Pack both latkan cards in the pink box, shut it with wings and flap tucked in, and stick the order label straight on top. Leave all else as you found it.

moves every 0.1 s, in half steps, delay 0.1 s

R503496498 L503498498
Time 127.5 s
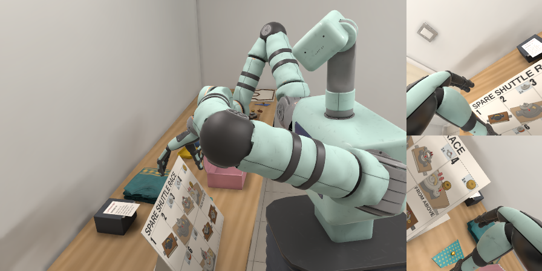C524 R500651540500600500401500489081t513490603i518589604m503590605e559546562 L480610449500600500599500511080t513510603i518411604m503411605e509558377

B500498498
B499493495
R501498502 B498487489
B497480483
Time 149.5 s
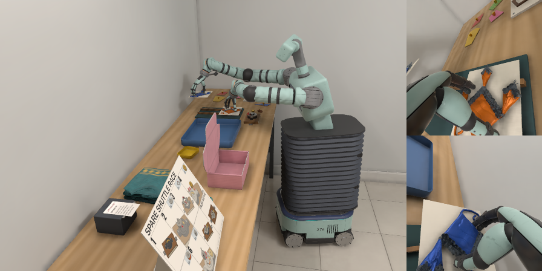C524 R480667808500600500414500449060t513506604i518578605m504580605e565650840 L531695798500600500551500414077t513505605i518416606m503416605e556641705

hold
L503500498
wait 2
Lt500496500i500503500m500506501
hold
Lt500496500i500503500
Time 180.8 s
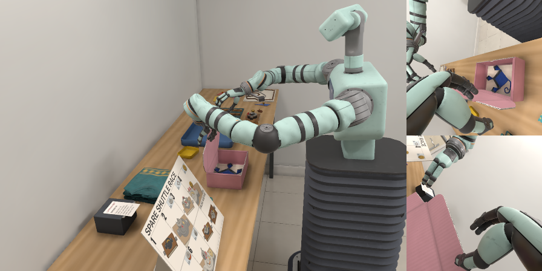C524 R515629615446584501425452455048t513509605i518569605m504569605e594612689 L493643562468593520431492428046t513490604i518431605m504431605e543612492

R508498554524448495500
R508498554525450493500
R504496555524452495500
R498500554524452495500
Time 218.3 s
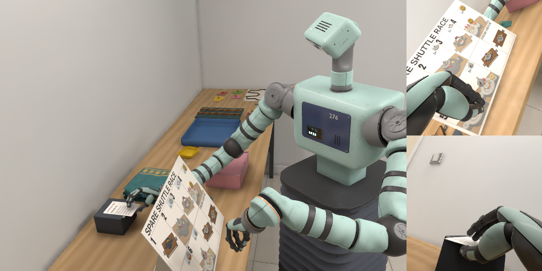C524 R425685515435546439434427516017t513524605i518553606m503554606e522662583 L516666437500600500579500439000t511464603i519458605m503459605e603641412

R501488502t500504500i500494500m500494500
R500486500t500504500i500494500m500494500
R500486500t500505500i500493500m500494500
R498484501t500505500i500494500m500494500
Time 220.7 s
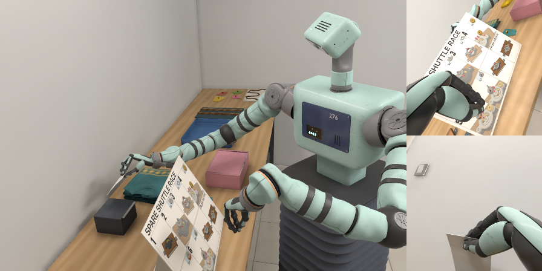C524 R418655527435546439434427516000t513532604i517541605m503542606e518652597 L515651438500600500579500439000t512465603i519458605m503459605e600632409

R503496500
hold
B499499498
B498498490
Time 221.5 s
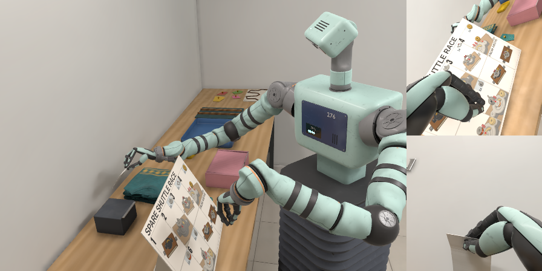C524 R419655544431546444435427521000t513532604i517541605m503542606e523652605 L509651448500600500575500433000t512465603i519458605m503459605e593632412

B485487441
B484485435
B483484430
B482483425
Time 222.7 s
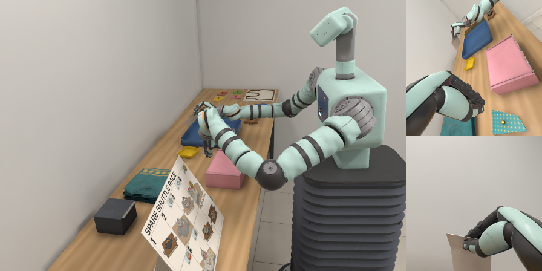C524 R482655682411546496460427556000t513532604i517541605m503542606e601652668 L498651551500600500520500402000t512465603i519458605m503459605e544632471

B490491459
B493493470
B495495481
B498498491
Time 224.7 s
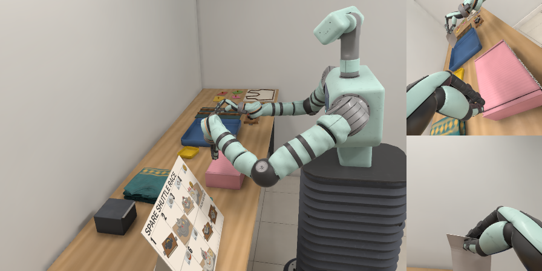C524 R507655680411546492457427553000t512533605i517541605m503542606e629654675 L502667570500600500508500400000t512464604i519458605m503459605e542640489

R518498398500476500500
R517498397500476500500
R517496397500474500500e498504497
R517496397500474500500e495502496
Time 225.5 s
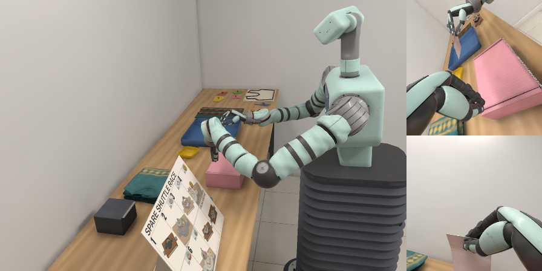C524 R513656634420546462441427535000t512533605i517541605m503542606e630656673 L502668570500600500508500400000t512464603i519458605m503459605e543641489

R517496397500476500500e473506491
R517496399500476500500e469504489
R517498399500474500500e465506487
R515498401500476500500e462506483
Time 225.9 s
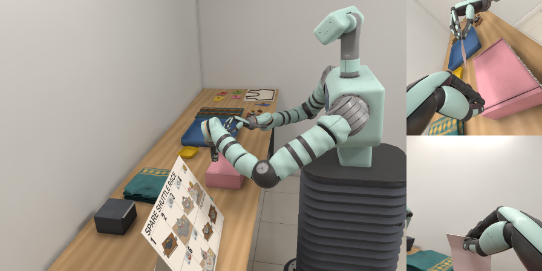C524 R517656612428546448436427524000t512533605i517541605m503542606e624657671 L502668570500600500508500400000t512464603i519458605m503459605e543641489

R511496432500484500500e472502489
R507496472500492500500e488498497
Re496498501
hold
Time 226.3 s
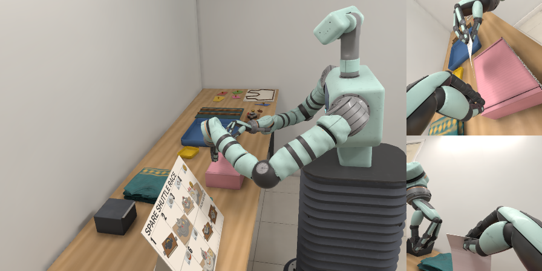C524 R518656600433546441434427518000t512533605i517541605m503542606e619658668 L502668570500600500508500400000t512464603i519458605m503459605e543641489

hold
hold
hold
R500498500
hold
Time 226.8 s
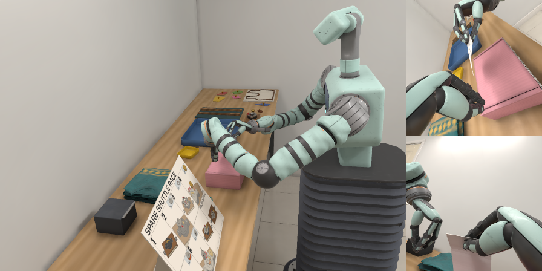C524 R518656600433546441434427518000t512533605i517541605m503542606e619658669 L502668570500600500508500400000t512464603i519458605m503459605e543641489

hold
R501522502492504503500
R502548503486508505500
R506550501490508503500
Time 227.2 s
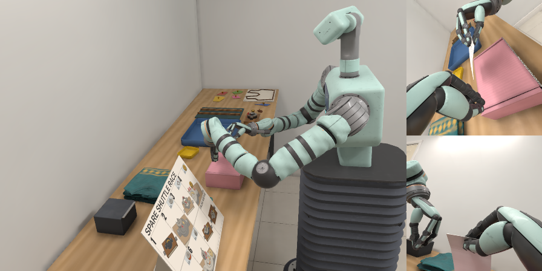C524 R518660600432543441435427522000t512533605i517541605m503542606e621662665 L502668570500600500508500400000t512464603i519458605m503459605e543641489

R509540498 L504498505
R516530495 L506506541
R522526493 L510516580
R522526496 L514520598
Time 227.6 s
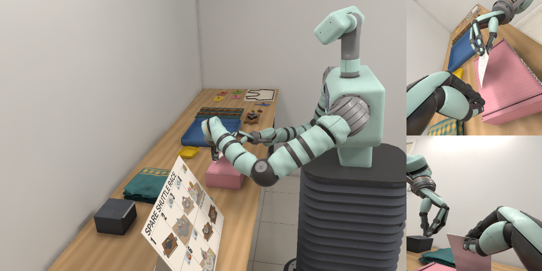C524 R520669600430540441436427526000t512532605i517541605m503543606e631672651 L503669576500600500508500400000t512465603i519458605m503459605e542641492

R522526496 L515520599
R521528494 L514522595
R516530495e533520417 L514528585
R514532495e525516421 L511540554
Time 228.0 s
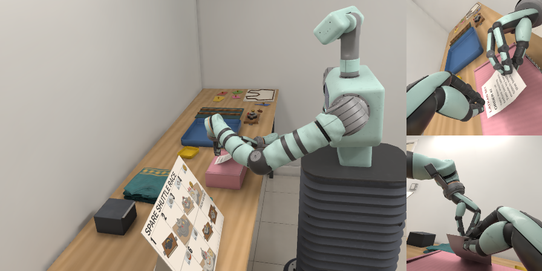C524 R525675599430540441437427526000t512532605i517541605m503543606e639677639 L505675597501600500508500400000t512465603i519458605m503459605e541641510

R511530494e514508442 L507548525
R505516496e505502471 L503538508
R502504499e500500490 L501520502
Re498500501 L502512499
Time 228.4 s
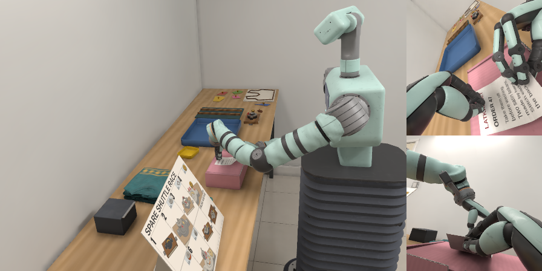C524 R526681598430540441437427526000t512532605i517541605m503542606e643679626 L506684603500600500508500400000t512464603i519458605m503459605e544643518

L502512499
hold
Lt501494499i499503499m500501500
Lt502486495i498508496m501503498
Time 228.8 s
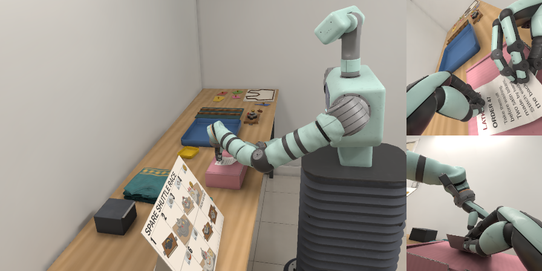C524 R526681598430540441437427526000t512532605i517541605m503543606e643679626 L506685603500600501508501400000t512465603i519459605m503460604e545644518

Lt503480492i498513494m501505497
Rt501507498i500497499m500499499
Rt500502500i500499500m500499500
Rt500499500i500501500m500501500
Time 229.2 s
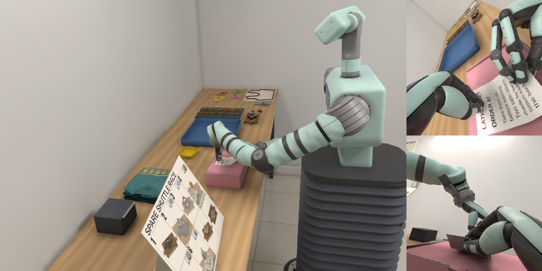C524 R526681598430540441437427526000t512533605i518541605m503543606e643679626 L507685603500600500508500400000t511463603i516459605m504460604e545644518

Rt500498500m500501500
Rt500498500i500502501m500502500
Rt500498500i500505501m500503500
Rt501495500i500510501m500507500
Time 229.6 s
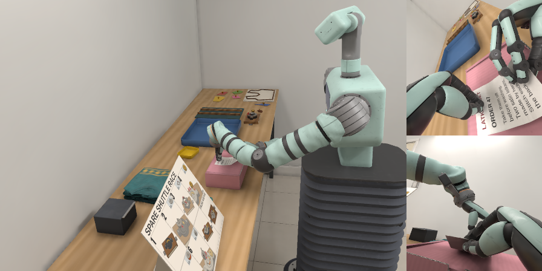C524 R526681598430540441437427526000t512530605i517541605m503544606e643679626 L507685603500600500508500400000t511463603i516460605m504460604e545644518

Rt501489499i500515501m500511500
Rt501488498i500512500
Rt501490498i500508499
Rt502493499m501502499 L500506497
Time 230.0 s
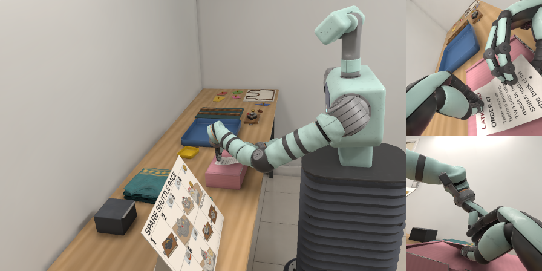C524 R526681598430540441437427526020t511521604i517554606m503555606e643679626 L507685603500600500508500400000t511463603i516459605m504460604e545644518

R504496499t503495500
Rt504496500
R506498498t504498501
R507500500t503501501
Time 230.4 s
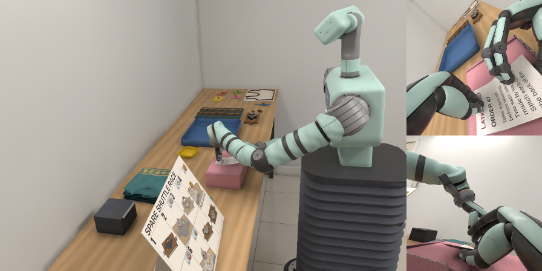C524 R526681598430540441437427526026t513517603i517556605m504556605e643679626 L507685603500600501508501400000t511463603i516459605m504460604e545644518

R509502498t500506501
R512504496t499507500
R516502495t499505500
R522500493
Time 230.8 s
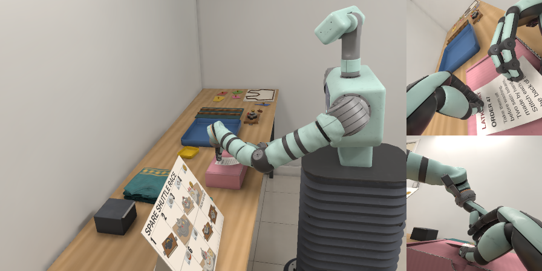C524 R529682598430540441437427526022t513521604i517556605m504556605e645679624 L507685603500600501508501400000t510463603i516459605m504460604e545644518

R530496490
R536494491 L500504497
R536490491
R533486490 L500502497
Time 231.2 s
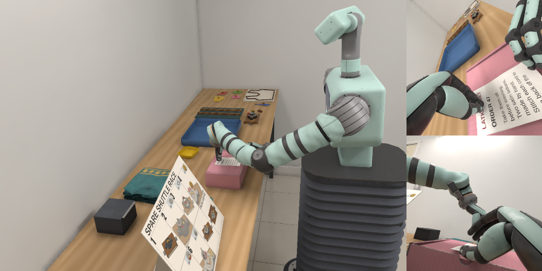C524 R535681596430541441436427526020t513523604i517556605m504556605e651678623 L507685603500600501508501400000t510463603i516459605m504460604e545644518

R521488494 L503490498
L509478496
L530478490
L549490485
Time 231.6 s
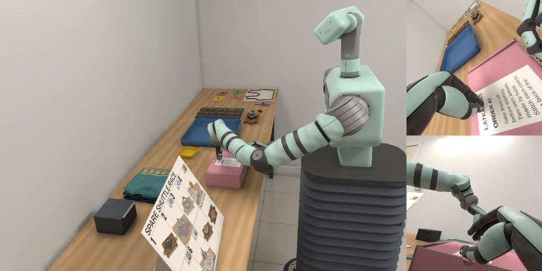C524 R539680595430540441436427526020t513523604i517556605m504556605e656677623 L508682602500600500508500400000t510462603i516459605m504459605e544644517

L543502487
L527512492
L512516496
L503516498
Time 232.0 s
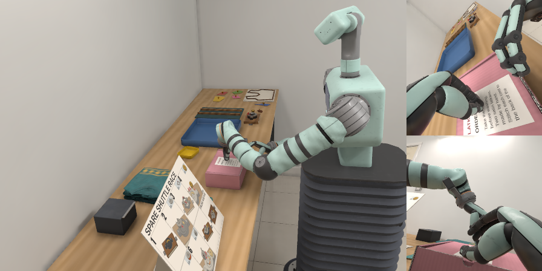C524 R539680595430540441437427526020t513523604i517556605m504556605e656677623 L516684600500600500508500400000t510462603i516459605m504459605e546648512

L502510499t503490496i501508497m500503498
L502502499t502499499i502501499m499500500
L506490498t503493497i501506498m500502499
L512476496t503485493i499511495m500504498e499502496
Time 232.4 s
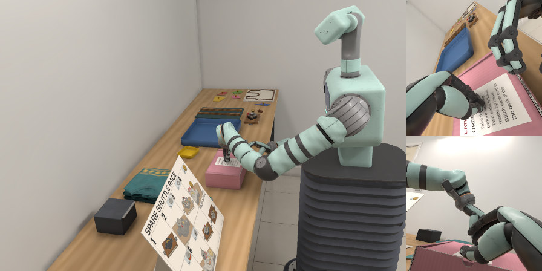C524 R539680595430540441437427526020t513523604i517556605m504556605e656677623 L516685600500600500508500400000t511463603i518459605m503459605e547648512

L528476491t503482492i498513494m501506497
L546488488t504483493
L542502489
L527514492
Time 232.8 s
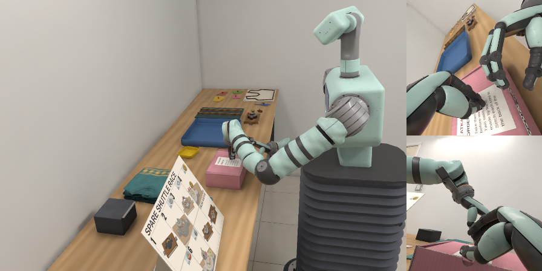C524 R539680595430540441436427526020t513523604i517556605m504556605e656677624 L523682598500600501508501400000t511460602i519461604m503459605e548650508

L512518496
L504516499
L502510499t503492497i498506498m500504498
L502504499t501501500i499500500m499500500
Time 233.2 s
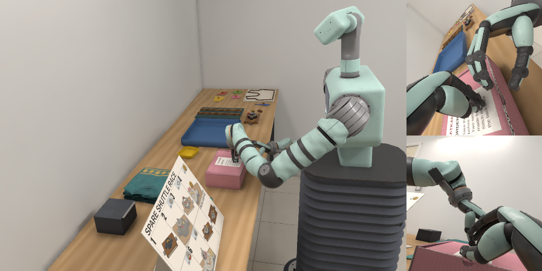C524 R539680595430540441436427526020t513523604i517556605m504556605e656677624 L525686598500600501508501400000t511460603i519461604m504459604e550653507

Lt501502500i500499500
Lt501499499i500502499
R501494504t499496500i500504500m500504500 L500500497t502494497i499505498m500501499
R508476527t499490500i500510500m500510500 L498480491t501506502i500494502m500491503
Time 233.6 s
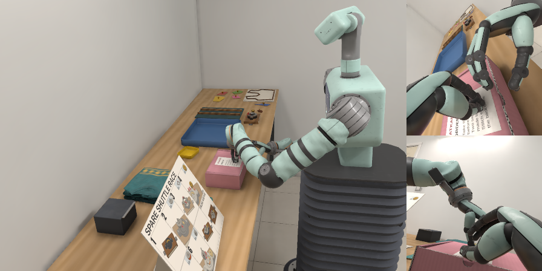C524 R539680595430540441436427526020t513523604i517556605m504556605e656677624 L525686598500600501508501400000t511462603i519460605m503459604e550653507

R514456552t500485500i500515500m500515500 L494458479t501530505i500472504m498471505
R520446563t500482500i500517500m500517500 L489446458t500543502i499454500m500456501
R521442564t500481500i500517500m500518500 L482444436t502542498i500464498m501466499
R518442564t500484500i500515500m500518500 L478442424i499476496
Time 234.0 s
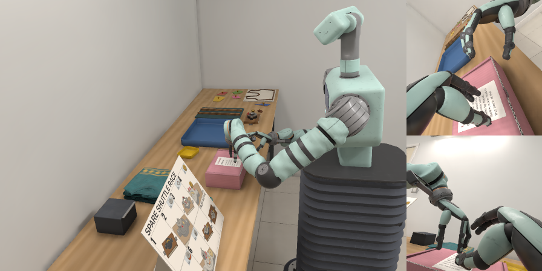C524 R542671607430541441436427526053t513507604i517573605m504572605e658674640 L523677591500600500508500400052t511491607i519427608m501426609e547650502

R515448556t500486499i500511500m500514500 L475444421i499489497m502489498e490472440
R510468533 L475444421e492472440
R504486509i500504499 L477444420e492466440
L476444418e495464441
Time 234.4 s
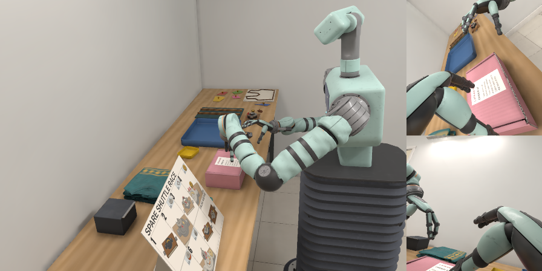C524 R545663617430541441436427526081t513490604i517587605m504589605e660665656 L517665574499600501508501400080t513510603i518412605m504411606e545644489

Rm500501500 L478448424
L488466454
hold
hold
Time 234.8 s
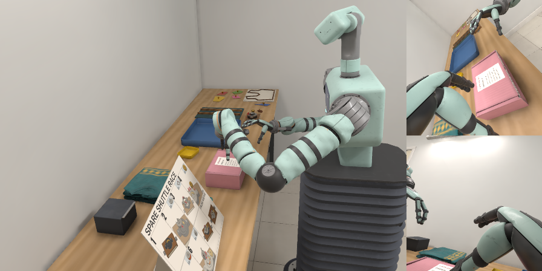C524 R545662616430540441436427526081t513490603i517587605m504590605e660666656 L513657562500600501508501400080t513510603i517411604m504410606e544637477

hold
hold
hold
L502498499
hold
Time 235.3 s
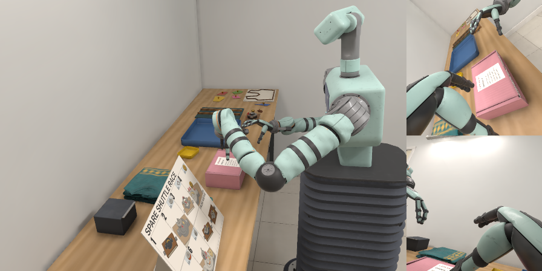C524 R545662617430540441436427526081t513490603i517587605m504590605e660666656 L513657562500600500508500400080t513510603i517411604m504410606e544637478

hold
hold
hold
hold
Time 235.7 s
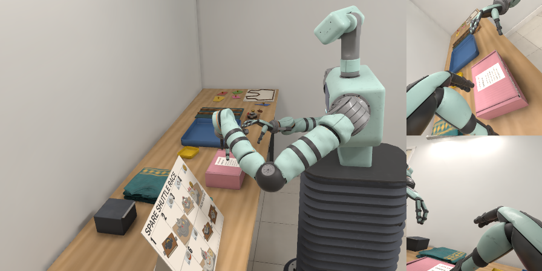C524 R545662617430540441436427526081t513490603i517587605m504590605e660666656 L513657562500600500508500400080t513510603i517411604m504410606e544637478

hold
R502498499
hold
hold
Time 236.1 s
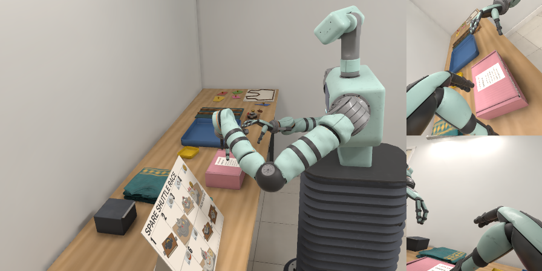C524 R545662617430540441436427526081t513490603i517587605m504590605e660666656 L513657562500600500508500400080t513510603i517411604m504410606e544637478

done
